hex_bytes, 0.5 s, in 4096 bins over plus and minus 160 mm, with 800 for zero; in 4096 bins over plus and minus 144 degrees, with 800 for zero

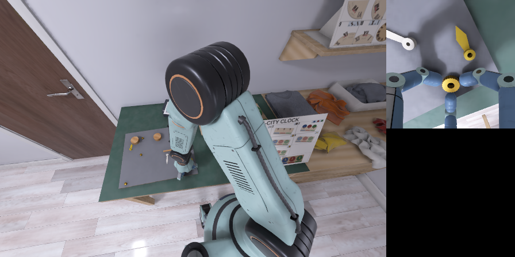R -45 721 214, 0 100 0, 60 0 -80, 29, tips 0 -22 133, 19 12 133, -20 11 132. Base. Head -7 56. Camera 733, 0 83 56, 100 0 0

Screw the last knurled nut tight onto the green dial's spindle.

8008008007FF8007FEE188008528007A57C37FF8327E780C800800800800800
